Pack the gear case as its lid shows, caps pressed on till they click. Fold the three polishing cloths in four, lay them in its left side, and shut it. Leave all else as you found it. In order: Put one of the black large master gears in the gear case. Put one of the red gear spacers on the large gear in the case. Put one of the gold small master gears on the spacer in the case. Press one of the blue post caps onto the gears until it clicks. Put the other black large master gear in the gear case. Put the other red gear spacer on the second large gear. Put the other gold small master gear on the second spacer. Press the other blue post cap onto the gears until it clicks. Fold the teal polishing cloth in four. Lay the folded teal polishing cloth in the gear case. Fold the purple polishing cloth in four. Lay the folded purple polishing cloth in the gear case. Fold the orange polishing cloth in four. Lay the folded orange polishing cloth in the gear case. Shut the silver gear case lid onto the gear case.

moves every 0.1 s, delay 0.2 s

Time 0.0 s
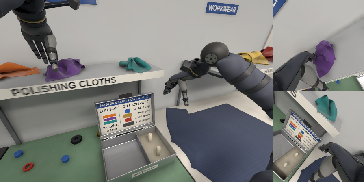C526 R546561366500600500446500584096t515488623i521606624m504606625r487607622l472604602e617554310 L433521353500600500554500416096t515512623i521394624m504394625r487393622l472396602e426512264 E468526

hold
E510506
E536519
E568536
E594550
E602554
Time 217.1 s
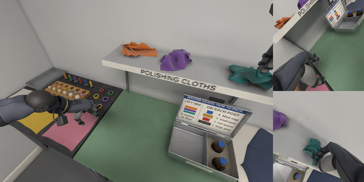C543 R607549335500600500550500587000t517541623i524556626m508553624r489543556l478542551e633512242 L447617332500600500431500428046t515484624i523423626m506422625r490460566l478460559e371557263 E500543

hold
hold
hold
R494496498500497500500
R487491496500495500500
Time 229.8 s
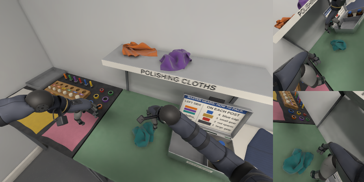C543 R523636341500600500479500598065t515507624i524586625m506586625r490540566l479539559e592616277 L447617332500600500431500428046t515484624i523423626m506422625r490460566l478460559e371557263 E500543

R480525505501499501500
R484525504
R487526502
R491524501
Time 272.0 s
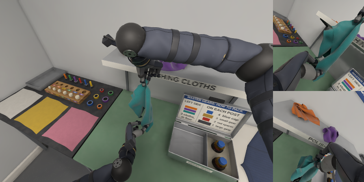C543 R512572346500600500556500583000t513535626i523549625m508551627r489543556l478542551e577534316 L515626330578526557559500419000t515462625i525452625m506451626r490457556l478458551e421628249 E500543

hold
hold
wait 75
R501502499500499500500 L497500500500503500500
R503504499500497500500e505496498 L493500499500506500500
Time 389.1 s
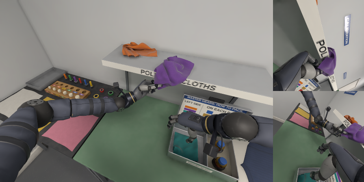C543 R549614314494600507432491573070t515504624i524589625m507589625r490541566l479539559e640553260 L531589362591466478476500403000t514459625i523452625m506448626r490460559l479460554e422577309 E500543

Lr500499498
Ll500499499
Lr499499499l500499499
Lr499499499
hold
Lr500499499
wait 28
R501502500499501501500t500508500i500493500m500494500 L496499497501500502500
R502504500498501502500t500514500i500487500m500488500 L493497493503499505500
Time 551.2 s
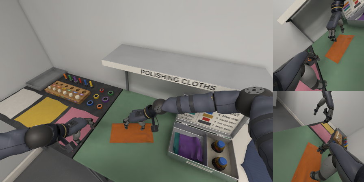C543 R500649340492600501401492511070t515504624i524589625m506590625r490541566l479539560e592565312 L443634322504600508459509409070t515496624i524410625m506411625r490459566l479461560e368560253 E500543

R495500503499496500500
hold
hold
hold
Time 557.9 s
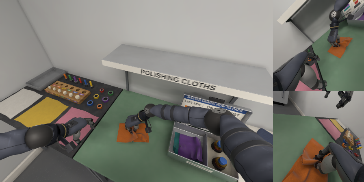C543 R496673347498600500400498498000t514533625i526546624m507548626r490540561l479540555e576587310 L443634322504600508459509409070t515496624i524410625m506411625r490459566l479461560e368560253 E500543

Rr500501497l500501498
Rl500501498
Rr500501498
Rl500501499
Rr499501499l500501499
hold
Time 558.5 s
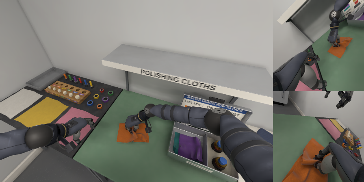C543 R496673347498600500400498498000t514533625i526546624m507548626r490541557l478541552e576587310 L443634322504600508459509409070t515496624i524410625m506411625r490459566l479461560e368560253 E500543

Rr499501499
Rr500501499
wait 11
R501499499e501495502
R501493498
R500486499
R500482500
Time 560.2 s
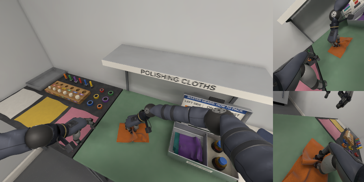C543 R496673347498600500400498498000t514533625i526546624m507548626r490543556l478542551e576586310 L443634322504600508459509409070t515496624i524410625m506411625r490459566l479461560e368560253 E500543

R501480500
R501479500
R501478500500501500500
R502478500
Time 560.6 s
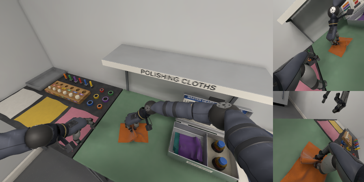C543 R496666347498600500400498498000t514533625i526546624m507548626r490543556l478542551e579581312 L443634322504600508459509409070t515496624i524410625m506411625r490459566l479461560e368560253 E500543

R503477500500502500500e508479504
R504477499t504531487
R506479499500502499500
R507483499
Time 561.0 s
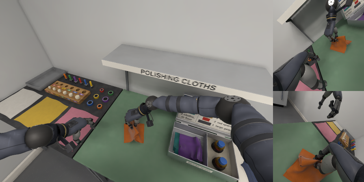C543 R497656346498600500400498500000t514533625i526546624m507549626r490543556l478542551e583573313 L443634322504600508459509409070t515496624i524410625m506411625r490459566l479461560e368560253 E500543

R507487499499503500500
R508490499499504500500
R509492498500505500500
R511492499500505500500
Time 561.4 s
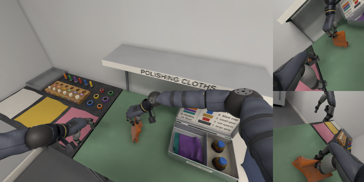C543 R499649346499600500400499503000t514533625i526546624m507549626r490543556l478542551e587567313 L443634322504600508459509409070t515496624i524410625m506411625r490459566l479461560e368560253 E500543

R512494498500505500500
R514494498500506500500e512484497
R516494497500506500500e513484496
R518494497500506499500
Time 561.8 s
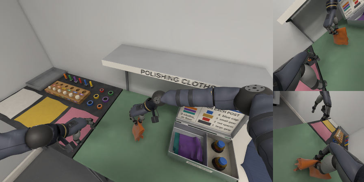C543 R504645346499600500401499511000t514533625i526546624m507549626r490543556l478542551e592562312 L443634322504600508459509409070t515496624i524410625m506411625r490459566l479461560e368560253 E500543

R519496496500506499500
R520496496500506500500
R522496497500506500500
R524497496499506500500
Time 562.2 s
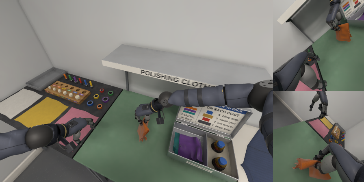C543 R512643344500600500402500521000t514533625i526546624m507549626r490543556l478542551e598556310 L443634322504600508459509409070t515496624i524410625m506411625r490459566l479461560e368560253 E500543

R524497496499506500500
R524498496500506499500e516490490
R522499496500505499500e516492490
R520499496500504500500e517500488
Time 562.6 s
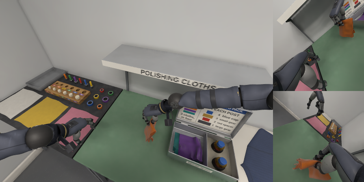C543 R521642343499600500404499529000t514533625i526546624m507549626r490543556l478542551e606553306 L443634322504600508459509409070t515496624i524410625m506411625r490459566l479461560e368560253 E500543

R517500497500503500500e515503488
R513499498500503500500e510503491
R507499499e506502495
hold
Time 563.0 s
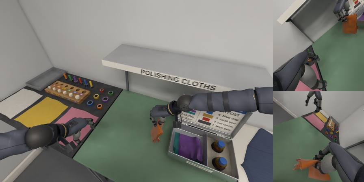C543 R531641341500600500407500536000t514533625i526546624m507549626r490543556l478542551e613551301 L443634322504600508459509409070t515496624i524410625m506411625r490459566l479461560e368560253 E500543

hold
hold
hold
hold
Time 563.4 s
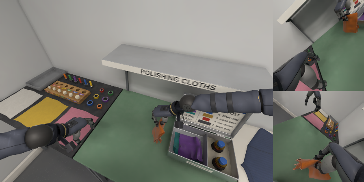C543 R533641341500600500407500537000t514533625i526546624m507549626r490543556l478542551e615552299 L443634322504600508459509409070t515496624i524410625m506411625r490459566l479461560e368560253 E500543

hold
hold
hold
hold
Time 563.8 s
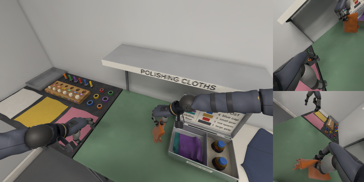C543 R533641341500600500407500537000t514533625i526546624m507549626r490543556l478542551e614552299 L443634322504600508459509409070t515496624i524410625m506411625r490459566l479461560e368560253 E500543

hold
hold
hold
hold
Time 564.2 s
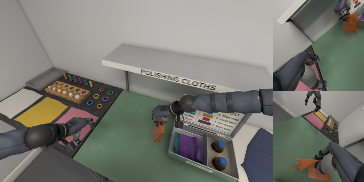C543 R533641341500600500407500537000t514533625i526546624m507549626r490543556l478542551e614552299 L443634322504600508459509409070t515496624i524410625m506411625r490459566l479461560e368560253 E500543

R505502498
R510505496
R514506494
R517506494
R518506494
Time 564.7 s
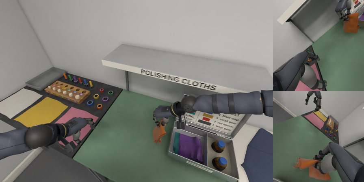C543 R535642340500600500407500537000t514533625i526546624m507549626r490543556l478542551e616552298 L443634322504600508459509409070t515496624i524410625m506411625r490459566l479461560e368560253 E500543

R518506493
R518506492
R519505492
R519504493
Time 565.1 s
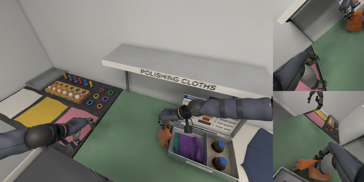C543 R541644338500600500407500537000t514533625i526546624m507549626r490543556l478542551e621554293 L443634322504600508459509409070t515496624i524410625m506411625r490459566l479461560e368560253 E500543

R519503492500500501500
R519503492e512503483
R519503492501500501500e511500484
R519503492501500502500
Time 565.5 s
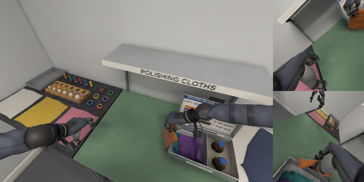C543 R551646334499600500407499537000t514533625i526546624m507549626r490543556l478542551e627556286 L443634322504600508459509409070t515496624i524410625m506411625r490459566l479461560e368560253 E500543

R519503492
R519504492500500501500
R518505493500500501500
R518507493500500501500
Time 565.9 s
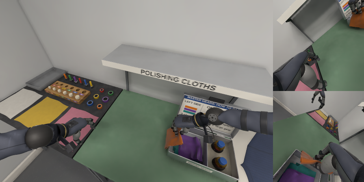C543 R559648331497600501407497537000t514533625i526546624m507549626r490543556l478542551e632558278 L443634322504600508459509409070t515496624i524410625m506411625r490459566l479461560e368560253 E500543

R517508493501500502500
R517510492
R518510493500500501500
R518510493500500502500
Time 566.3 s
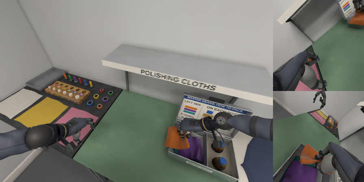C543 R567651328495600502407495537000t514533625i526546624m507549626r490543556l478542551e636560271 L443634322504600508459509409070t515496624i524410625m506411625r490459566l479461560e368560253 E500543

R517510493501500502500
R517510493
R516510493501500501500
R515512494501500502500
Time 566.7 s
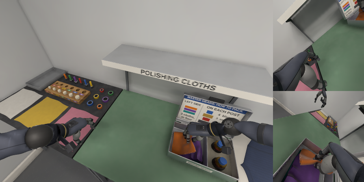C543 R575655325493600503407492537000t514533625i526546624m507549626r490543556l478542551e638563265 L443634322504600508459509409070t515496624i524410625m506411625r490459566l479461560e368560253 E500543

R513513494
R511512496
R508511497
R505509497
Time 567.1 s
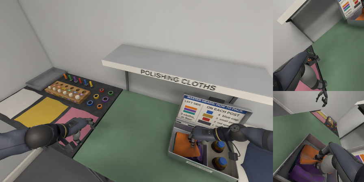C543 R581660322490599504408490537000t514533625i526546624m507549626r490543556l478542551e639565261 L443634322504600508459509409070t515496624i524410625m506411625r490459566l479461560e368560253 E500543

R504507498
hold
hold
hold
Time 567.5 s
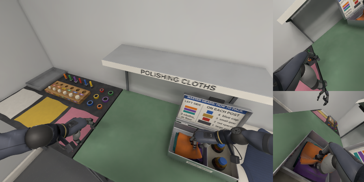C543 R584664321491599504408490537000t514533625i526546624m507549626r490543556l478542551e638567261 L443634322504600508459509409070t515496624i524410625m506411625r490459566l479461560e368560253 E500543

hold
Rm497485491
Rt503521492i496497498m499495495r500500502l500499501
Rt501498499i500515503m500517500r500499504l501498505
Rt501479500i501534502m500531500r500498508
Rt501472501i501536501m500533500r500499505l501498506
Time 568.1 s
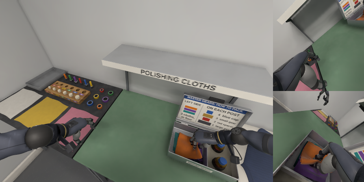C543 R584665321491599504408490537000t514533624i525547625m507549626r490543556l478542551e638567261 L443634322504600508459509409070t515496624i524410625m506411625r490459566l479461560e368560253 E500543

Rt500478500i498522498m499521499l500499504
Rt500491500i498509498m499508499r500500502l500500503
Rr500500502l500500502
Rr500500502
